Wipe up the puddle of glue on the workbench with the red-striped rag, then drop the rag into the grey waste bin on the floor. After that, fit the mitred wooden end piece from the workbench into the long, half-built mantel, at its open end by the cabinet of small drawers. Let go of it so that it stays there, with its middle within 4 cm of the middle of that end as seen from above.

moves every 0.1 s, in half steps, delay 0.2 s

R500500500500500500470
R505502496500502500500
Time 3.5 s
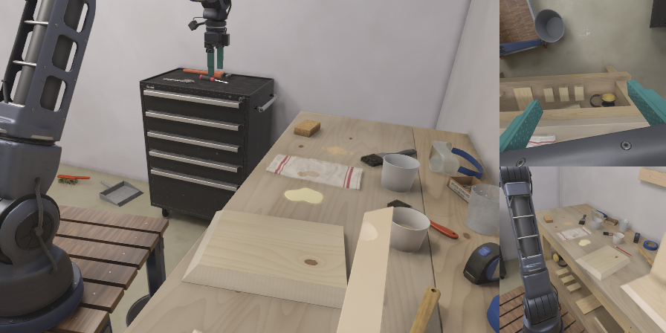C526 R469565565500600500516500599110e412486455

R512504487500508500500
R528510473500516500500
R545516454500526500500
R560522437500536500500
R573526426500542500500
R576528423500546500500
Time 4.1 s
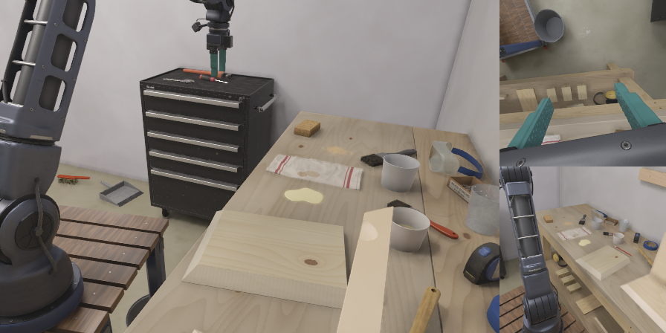C526 R474567560500600500526500597080e413485453

R581530419500548500500
R580530417500548500500
R581530419500548500500
R581530419500546500500
R581530419500546500500
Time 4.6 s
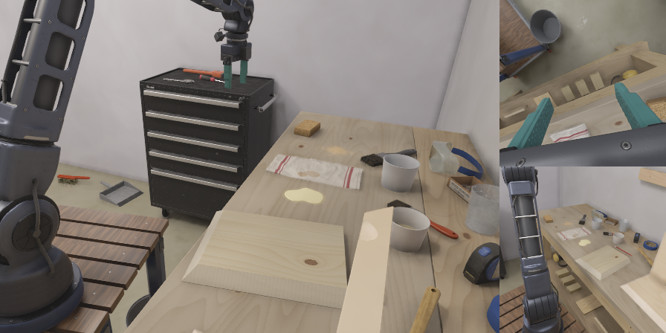C526 R490573544500600500556500583080e415483448

R579530418500546500500
R580530417499548498500
R579530420499548498500
R581530419500548500500
R579530420500546500500
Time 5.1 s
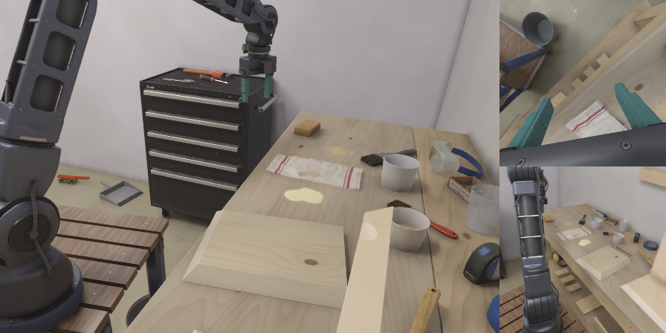C526 R507579527500600500581500559080e420483445

R580530417500546500500
R579530420498546501500e528512507
R581530419500548500500e529514511
R581530419500548500500e533516509
R581530419499548498500
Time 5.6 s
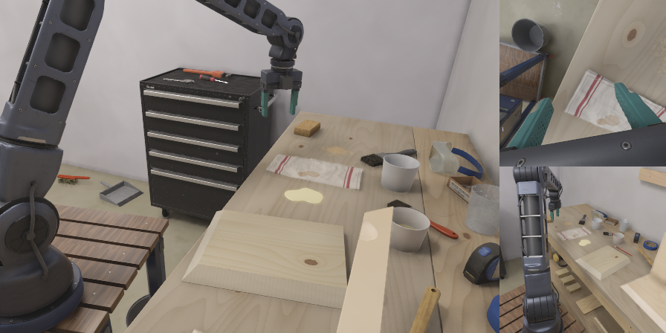C526 R524585510500600500596500528080e426486446

R581532419499548498500
R579532420500546500500
R569544428500546500500
R560564437500544500500
R539582460500538500500
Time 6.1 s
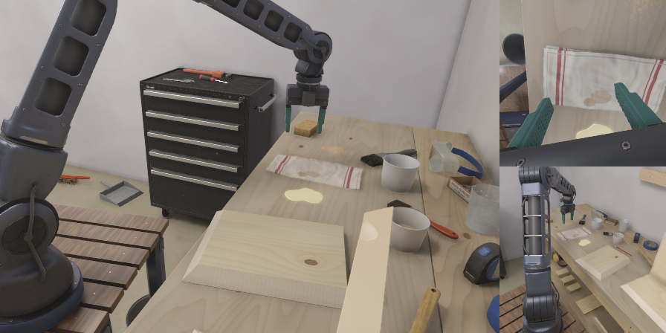C526 R541592493500600500600500493080e434489447

R523596477500532500500
R508588493500524500500
R501570497499516498500
R500542500499510498500
hold
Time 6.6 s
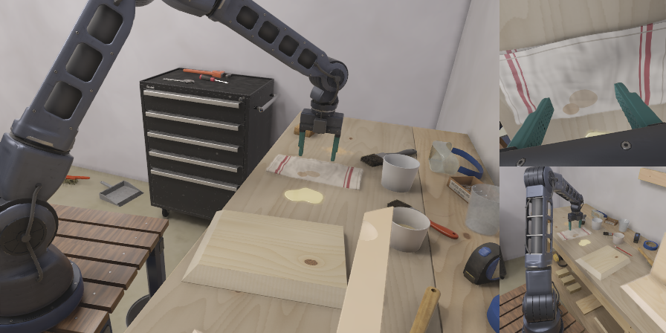C526 R548609487500600500595500469080e441495452

hold
hold
hold
hold
R500500500
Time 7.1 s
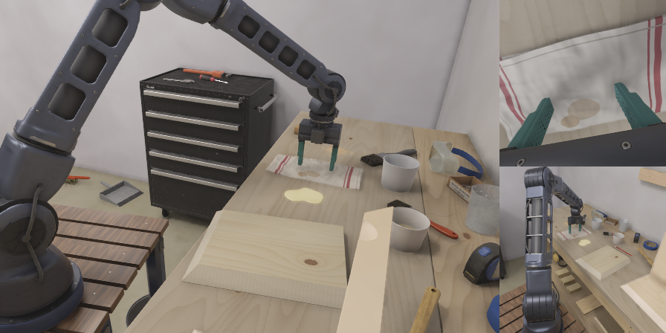C526 R548613487500600500594500466080e442496453

R500504500
R500510500
R500514500
R500514500
R500514500
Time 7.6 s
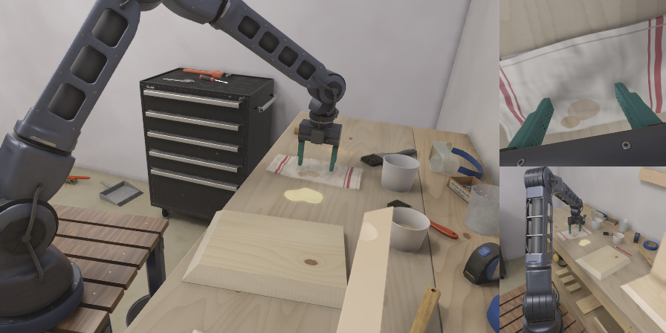C526 R548614487500600500594500466080e442496453

R500514500
R500514500
R500514500
R500514500
R500500500
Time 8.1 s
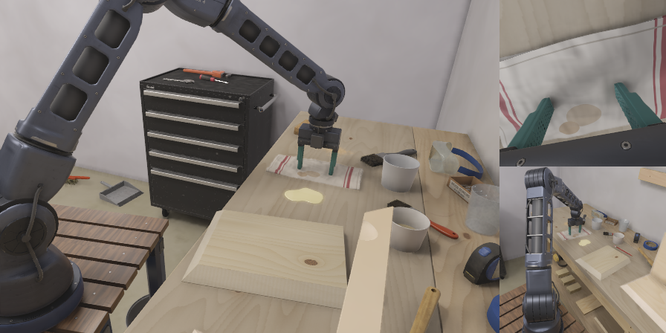C526 R548617487500600500594500466080e443497454

hold
hold
hold
hold
hold
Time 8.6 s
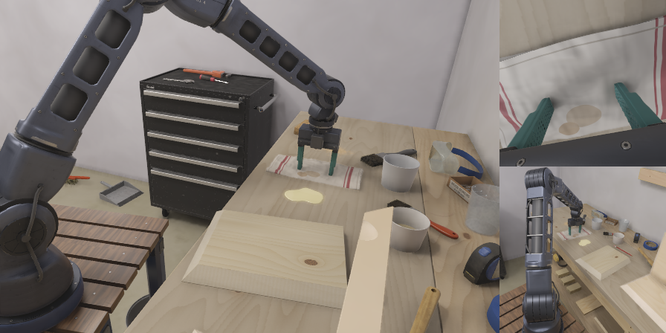C526 R548617486500600500594500466080e443497454

R500500500500500500490
R500500500500500500490
R500500500500500500490
R500500500500500500490
R500500500500500500490
